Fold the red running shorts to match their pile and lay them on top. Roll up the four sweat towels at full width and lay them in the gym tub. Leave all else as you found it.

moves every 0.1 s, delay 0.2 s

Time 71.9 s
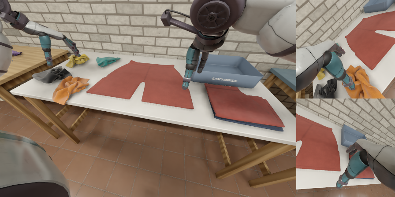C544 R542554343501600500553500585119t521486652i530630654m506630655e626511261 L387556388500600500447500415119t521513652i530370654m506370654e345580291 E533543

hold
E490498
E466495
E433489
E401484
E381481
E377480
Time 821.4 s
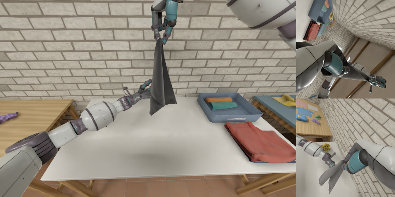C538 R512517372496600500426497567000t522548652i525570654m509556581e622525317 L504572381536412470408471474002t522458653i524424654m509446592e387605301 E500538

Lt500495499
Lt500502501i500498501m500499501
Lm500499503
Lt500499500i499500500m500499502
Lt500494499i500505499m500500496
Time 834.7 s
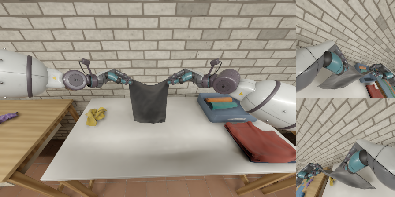C538 R527569382407537504507507599000t521548652i525569654m509556581e657572274 L472569381593537506509492401000t522452652i524429654m509444581e351506277 E500538

R502503502477505502500 L498503501477495499500
R502504501477505501500 L498504501477494500500
R501502500485503500500 L499501501485496500500
R501500500
hold
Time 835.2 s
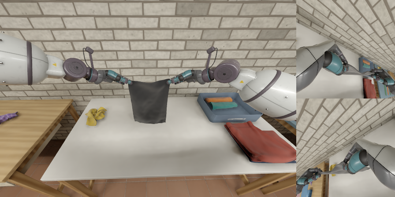C538 R528571382406534496514547587000t521548652i525569654m509556581e654570280 L471571381594534499516453413000t521452652i524429654m509444581e357496278 E500538

hold
hold
hold
hold
Le497506500
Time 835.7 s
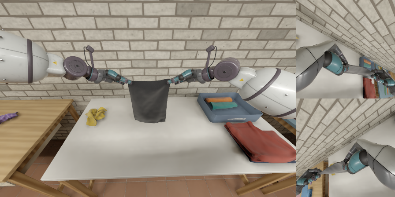C538 R528571382406535496514547587000t521548652i525569654m509556581e654569281 L471571381594535499517452414000t521452652i524429654m509444581e357495278 E500538

Le494510499
Le493513499
Le492515499
Le492516499
Le492517499
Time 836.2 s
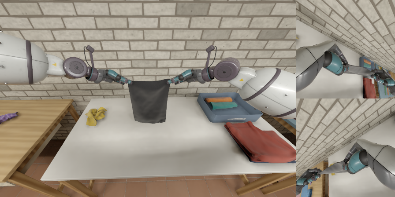C538 R528571382406535496514547587000t521548652i525569654m509556581e654569281 L471571381594535499517452414000t521452652i524429654m509444581e355499278 E500538

L500501500e492520500
Le491522499
Le492523500
Le491523500
Re500499500 Le492523499
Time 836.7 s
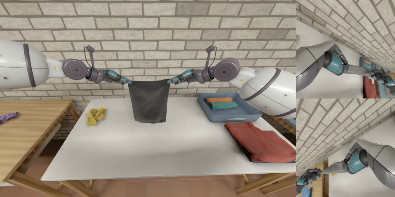C538 R528571382406535496514548587000t521548652i525569654m509556581e654570281 L471571381594535499517452414000t521452652i524429654m509444581e350511277 E500538

Le494524500
Le493526499
Le494525499
L500502500e495526500
L501497501e496524500
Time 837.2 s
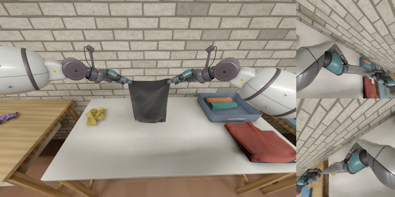C538 R528571382406535496514548587000t521548652i525569654m509556581e654570281 L471571381594535499517452414000t521452652i524429654m509444581e346524277 E500538

Le496526500
Le497523499
Le498521499
Le498523500
Le499524501
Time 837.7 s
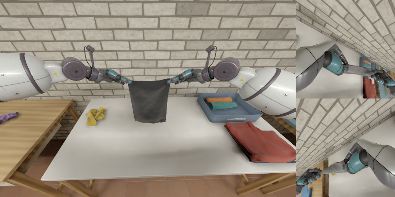C538 R528571382406535496514547587000t521548652i525569654m509556581e654570281 L471571381594535499517452414000t521452652i524429654m509444581e344534277 E500538

Le499523500
Le500522500
Le501523500
Le502524501
Le502522500
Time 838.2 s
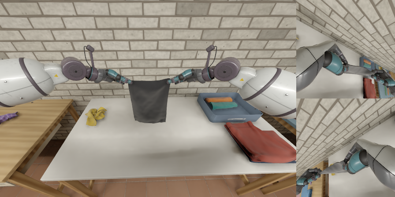C538 R528571382406535496514547587000t521548652i525569654m509556581e654569281 L471571381594535499517452414000t521452652i524429654m509444581e344545277 E500538

L500501500e503524501
Le503525500
Le504525501
Le505524501
Le506525501
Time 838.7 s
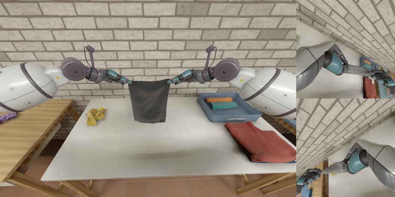C538 R528571382406535496514547587000t521548652i525569654m509556581e654569281 L471571381594535499517452414000t521452652i524429654m509444581e345559277 E500538

Le507526502
Le508527502
L501500501e510529502
Le511529502
Le512530502
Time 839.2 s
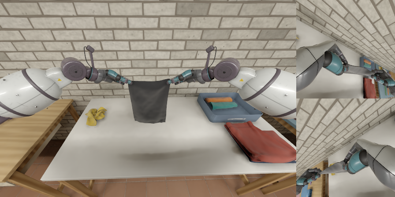C538 R528571382406535496514547587000t521548652i525569654m509556581e654570281 L471571381594535498517452414000t521452652i524429654m509444581e348572278 E500538

L500501500e514531502
Le515529502
hold
hold
hold
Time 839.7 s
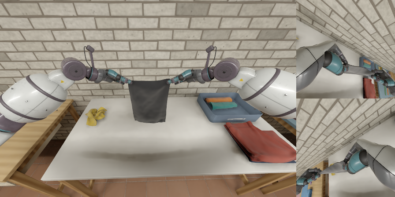C538 R528571382406535496514547587000t521548652i525569654m509556581e654569281 L471571381594535498516452414000t521452652i524429654m509444581e356588279 E500538

hold
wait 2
Re498508501
Re495517502
Re493523502
Re491523502
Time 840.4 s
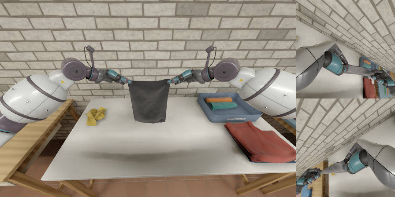C538 R528571382406535496514547587000t521548652i525569654m509556581e654571281 L471571381594535498516452414000t521452652i524429654m509444581e356589280 E500538

Re490524502
Re489525502
Re487527503
R500500501e487526503
Re491517502
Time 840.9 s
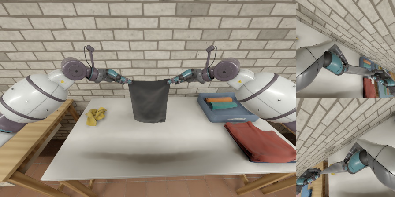C538 R528571382406535496514547587000t521548652i525569654m509556581e649583282 L471571381594535498516452414000t521452652i524429654m509444581e356589280 E500538

hold
hold
hold
hold
hold
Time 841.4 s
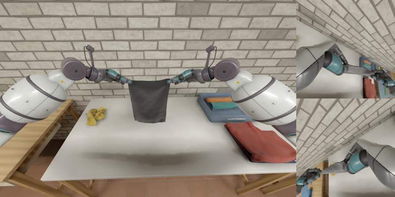C538 R528571382406535496514547587000t521548652i525569654m509556581e645590283 L471571381594535498516452414000t521452652i524429654m509444581e356589279 E500538

R501502500489503502500 L499503500489497499500
R502505500478506503500 L498505500478494497500
R502506501474506503500 L498505501475494497500
R501505502474505503500 L499505501475496498500
R500504501474504503500 L499504501474497498500
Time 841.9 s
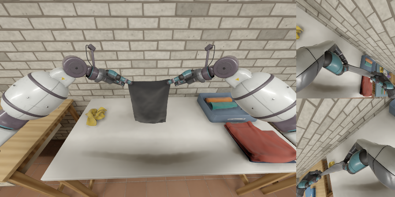C538 R529572382405530494517568571000t521548652i525569654m509556581e644588286 L471572381595530497519432430000t521452652i524429654m509444581e358588283 E500538

R501504501475503503500 L500503501475497498500
R500504501475503503500 L500503501475497498500
R500503501475503503500 L500503501475497498500
R500503501475503503500 L500503501475497498500
R500504500475502503500 L500504501475497498500
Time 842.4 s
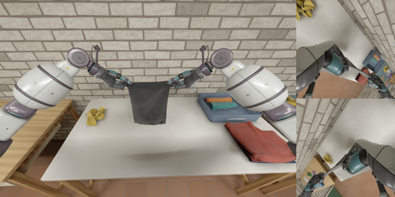C538 R529574382403521489517592534000t521548652i525569654m509556581e639587293 L471574381597522491517408466000t521452652i524429654m509444581e362585290 E500538

R500504500476502503500 L500504500475497497500
R500504500476503503500 L499504500476497497500
R500504500475503503500 L500504500476497498500
R501503500475503503500 L500503500475497498500
R500504500475503503500 L500503500475497497500
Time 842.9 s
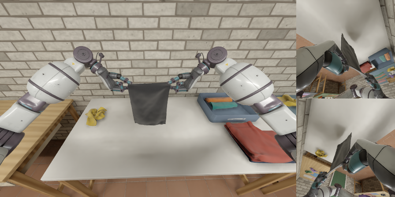C538 R529575382401510488512599488000t520548652i525569654m509556581e634586300 L471575381599511490512401512000t521452652i524429654m509444581e368585296 E500538

R500504500475503503500 L500504500475497497500
R500503500476503504500 L500503500475497497500
R500503499476503504500 L500503499476497497500
R500504499475503503500 L500504499476497497500
R500503499475503503500 L500503499475497497500
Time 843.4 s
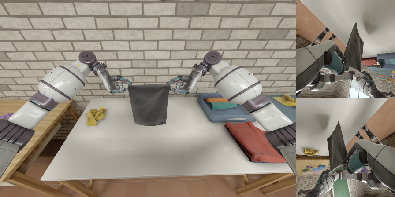C538 R529576382400500492504583444000t520547652i525569654m509556581e628587304 L471576381600500494503417556000t521452652i524430654m509444581e373586301 E500538

R500503499476503504500 L500502499475497497500
R500503499476503504500 L500503499476497497500
R500503499475503504500 L500503499476497496500
R500502498475503504500 L500503498475497496500
R500503498476503504500 L500503498475497497500
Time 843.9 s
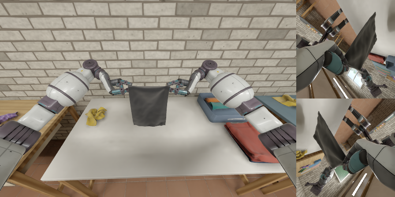C538 R529578382400492501495544410000t520547652i525569654m509556581e625592304 L471578381600492504493456589000t521452652i524430654m509444581e376591301 E500538

R500501498476503504500 L500502499476497497500
R500502498475503504500 L500502498476497496500
R500502499475503504500 L500501498475497496500
R500502499476503504500 L500501498475497497500
R500501498476504504500 L500501498476496497500
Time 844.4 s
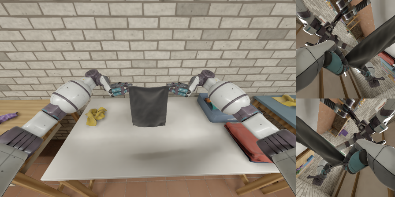C538 R529579381401490511489503401000t520547652i525569653m509556581e625596302 L471579381599490513487497599000t521452652i524430654m509444581e377595299 E500538

R500501498475504504500 L500501498476496496500
R500501498475504504500 L500501498475496496500
R499501498476504504500e510507484 L501501498475496496500
R499501498476504504500 L500501498475496496500
R500501498475504504500 L500500499476496497500
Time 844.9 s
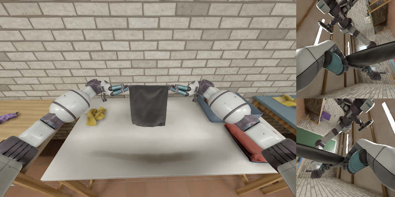C538 R529579381403493522484457411000t520547652i525569653m509556581e628602295 L471579381597493524481543589000t520452652i524430654m509444581e374601292 E500538

R500500498475504505500 L500500499476497497500
R500499499476504505500 L500499498476496496500
R500500499478504504500 L500500498477496496500e486502482
R500500499486502502500 L500500499486498498500
L499500500495499499500
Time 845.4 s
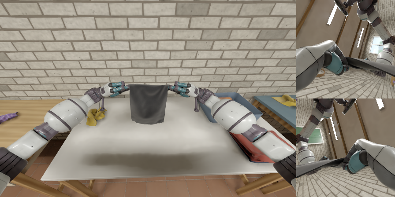C538 R529580381405500531482419444000t520547652i525569653m509556581e635605284 L471580380594500533481581555000t520452652i524430654m509444581e367605281 E500538

L500501500
hold
hold
hold
R500499499
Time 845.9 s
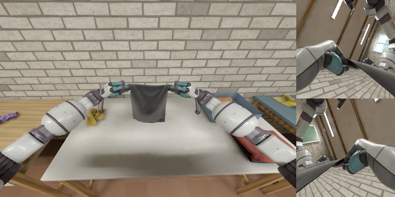C538 R529580381405501531482416448000t520547652i525569653m509556581e636605283 L471580380594501533481584551000t520452652i524430654m509444581e366604280 E500538

R500498499
L500499500
hold
hold
hold
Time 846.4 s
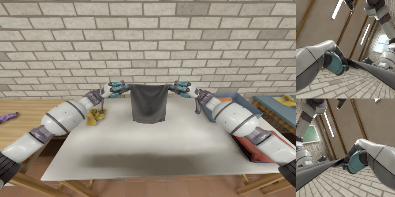C538 R529579381405501531482416448000t520547652i525569653m509556581e636605283 L471579380594501534481584551000t520452652i524430654m509444581e366604280 E500538

hold
hold
hold
hold
hold
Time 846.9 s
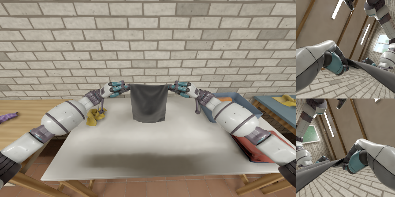C538 R529579381405501531482416448000t520547652i525569653m509556581e636605283 L471579380594501534481584551000t520452652i524430654m509444581e366604280 E500538

hold
hold
hold
hold
hold
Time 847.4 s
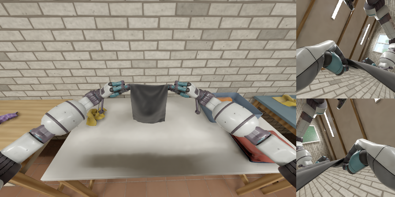C538 R529579381405501531482416448000t520547652i525569653m509556581e636605283 L471579380594501534481584551000t520452652i524430654m509444581e366604280 E500538

R500500500489502502500 L500500500490498499500
R500500500479503503500 L500500500480497498500
R500500499475503503500 L500500498475497497500
R500499499475504503500 L500498498475496497500
R500500499475504504500 L500500499475496497500
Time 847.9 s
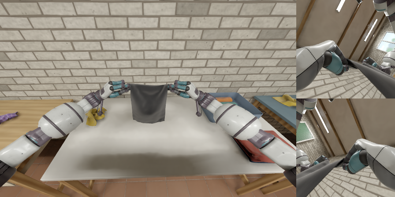C538 R529580381406505533483407466000t520547652i525569653m509556581e638605280 L471580380593505535482592534000t520452652i524430654m509444581e363604277 E500538

R500500499475504504500 L500500500475496497500
R500499500475504504500 L500500500475496497500
R500499500475504503500 L500499499475496497500
R501499500475504503500 L500499499475496497500
R501500500475504503500 L500499500475496497500
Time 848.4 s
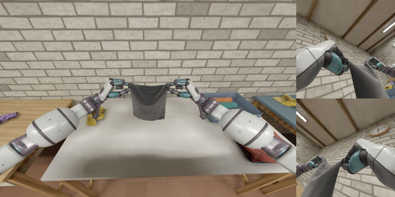C538 R528580381407516534488402513000t520547652i525569653m509556581e645603271 L471580380592516536487598487000t520452652i524430654m509444581e356602268 E500538

R500501500475505503500 L501500500475496497500
R500500501475505503500 L500500500475496497500
R501500501475504503500 L500499500475496497500
R501499501475504503500 L500499501475496498500
R500500500475504503500 L500500501475496498500
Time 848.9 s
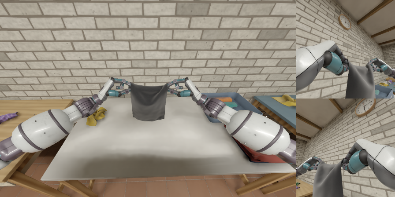C538 R528580381408527530495418557000t520547652i525569653m509556581e651597266 L471580380591526532496582443000t520452652i525430654m509444581e351597263 E500538

R500500500475504503500 L500500501475496498500
R500500501475504503500 L500500501475496498500
R500500502475504503500 L500500501475496498500
R501501502475504503500 L500501501475496498500
R501501501475504502500 L500500501476496498500
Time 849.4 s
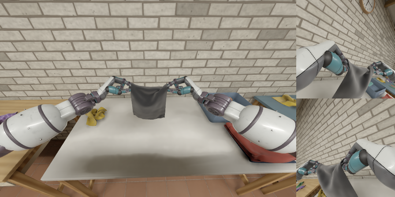C538 R528581381408534521503453588000t520547652i525569653m509556581e656588265 L471581381591534524505548412000t520452652i525430654m509444581e346588262 E500538

R500501501475503502500 L499501501475496498500
R500501502476503502500 L499501501475497498500
R501501502476504502500 L500501502475497498500
R501502502475504502500 L500502502475497499500
R500503502475503503500 L500503502475497499500
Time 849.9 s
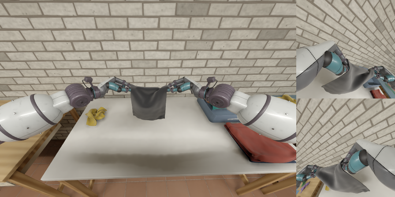C538 R528582382408537511511498599000t520547652i525569653m509556581e658577270 L471582381592536513513502401000t520452652i525430654m509444581e344578266 E500538

R500503503475503503500 L500503503476497498500
R501504503475503502500 L499504504476496498500
R501504504475503502500 L499505504475496498500
R500506504475503503500 L500506505475497498500
R500507506475504503500 L500507506475497498500e509495518
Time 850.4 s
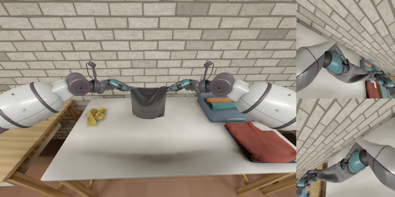C538 R529584382406533499516548586000t519547652i525569653m509556581e655573278 L471584382594533502519453414000t520452652i525430654m509444581e347574274 E500538

R500509506475504503500 L500508506475496497500e510495518
R501509506475504503500 L499509506475496497500
R501510506475504503500 L499510506475496498500
R500510507476504503500 L500510507475496498500
R500512507476504503500e487499518 L500512508475496497500
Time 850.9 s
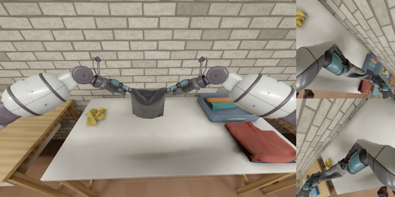C538 R529587384404526493517580557000t519548652i525569653m509556581e651573285 L470588384596526495519420443000t520452652i525430654m509444581e351573281 E500538

R500514507475504503500 L500514507475496497500
R500514507475504503500 L500513507476496498500
R500515507476504503500 L500514507476495498500
R500515507476504503500 L500515507476495497500
R500515507476505503500 L500516507476496497500
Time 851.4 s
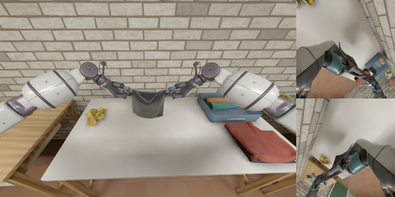C538 R529594388402516491515598513000t519548652i525569653m509556581e644575294 L470594387598517494516402486000t520452652i525430654m509444581e358574291 E500538

R500516506476505503500 L500517506476496498500e515503515
R500517506476505502500 L500517506476495498500e515502514
R501520506475505502500 L500518506475495498500
R500523506474505502500 L500522506474495499500
R500530506473505501500 L500529507473494500500
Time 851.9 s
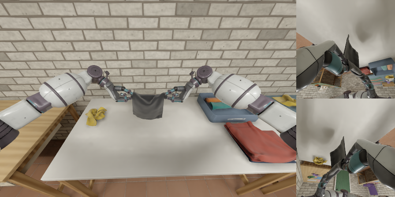C538 R528602392400508495509594467000t519548652i525569653m509556581e635579301 L470602391600508498509406532000t519452652i525430654m509444581e366577298 E500538

R500530507475506501500e482509514 L500531508474494500500
R500520505484504500500 L500521505484496500500
L501507501495499500500
hold
hold
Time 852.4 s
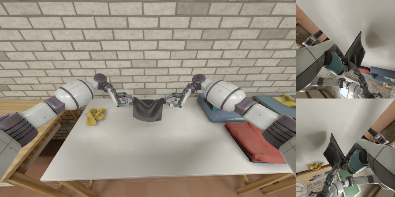C538 R529614395400506501504574433000t519548652i525569653m509556581e626583307 L470614394600507504502426567000t519452652i525430654m509444581e376583304 E500538

hold
hold
R500501502 L500501502
R500502502 L500501502
hold
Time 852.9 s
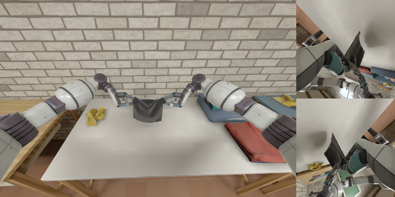C538 R529614395400507501504574433000t519548652i525569653m509556581e626583308 L470615394600507504503426567000t519452652i525430654m509444581e376583305 E500538

hold
hold
hold
hold
hold
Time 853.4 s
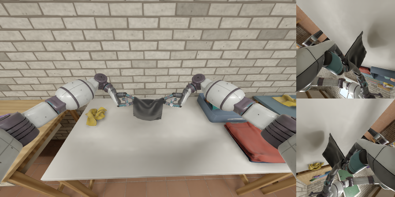C538 R529615395400507501504574433000t519548652i525569653m509556581e626583308 L470615395600507504503425567000t519452652i525430654m509444581e376583305 E500538

hold
hold
hold
hold
hold
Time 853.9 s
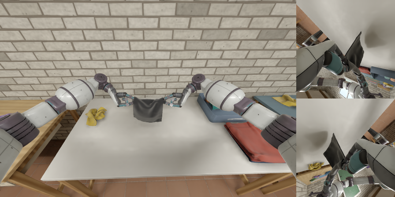C538 R529615395400507501504574433000t519548652i525569653m509556581e626583308 L470615395600507504503425567000t519452652i525430654m509444581e376583305 E500538

hold
hold
hold
hold
hold
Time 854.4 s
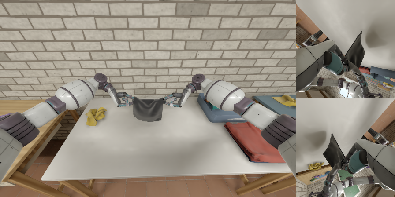C538 R529615395400507501504574433000t519548652i525569653m509556581e626583308 L470615395600507504503425567000t519452652i525430654m509444581e376583305 E500538

hold
hold
hold
hold
hold
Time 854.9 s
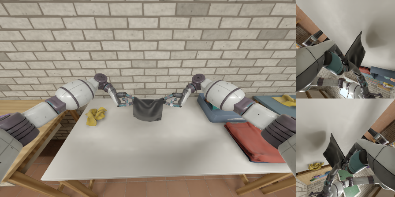C538 R529615395400507501504574433000t519548652i525569653m509556581e626583308 L470615395600507504503425567000t519452652i525430654m509444581e376583305 E500538

hold
hold
hold
hold
hold
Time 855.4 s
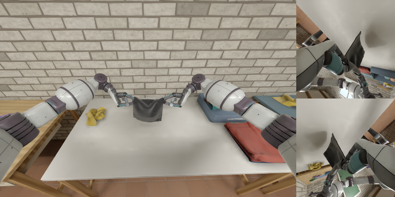C538 R529615395400507501504574433000t519548652i525569653m509556581e626583308 L470615395600507504503425567000t519452652i525430654m509444581e376583305 E500538

hold
hold
hold
hold
hold
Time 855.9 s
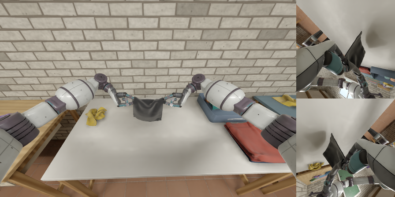C538 R529615395400507501504574433000t519548652i525569653m509556581e626583308 L470615395600507504503425567000t519452652i525430654m509444581e376583305 E500538

hold
hold
R500503499493502498500 L500503500493497502500
R500506499487505496500 L500506499487495505500
R499508498486505495500 L500508498486495505500
R499509496488504495500 L501509496489496505500
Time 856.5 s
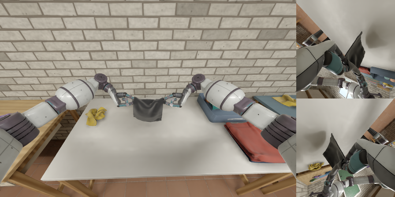C538 R529615395400508502504571430000t519548652i525569653m509556581e625583308 L470615395600508505502428570000t519452652i525430654m509444581e376583305 E500538

R499511491491503495500 L501511490491497505500
R500512485493502496500 L500512485492497504500
R501512482495501497500 L499512483494498503500e490501492
R500511482497501498500 L499512483e490501492
R500510483498501499500 L499511483498500501500
